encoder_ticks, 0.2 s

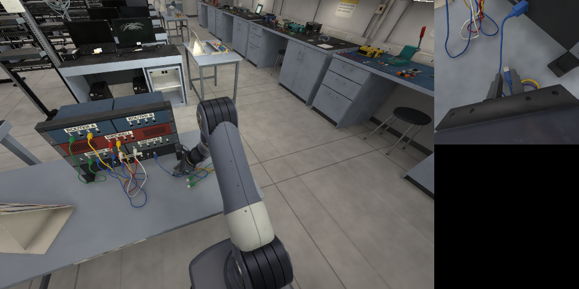R joints 0 60 86 73 44 -130, 582 148 37, 25 66 -71, 94 -34 1, 21. Torso joints 525. Base. Head -20 45. Camera 18 126 753, 66 -24 -71, -34 -94 0
2048,2727,3023,2881,2543,567,21,525,0,0,2048,1819,2560

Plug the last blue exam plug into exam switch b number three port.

2047,2734,3021,2887,2541,561,21,525,0,0,2048,1820,2560
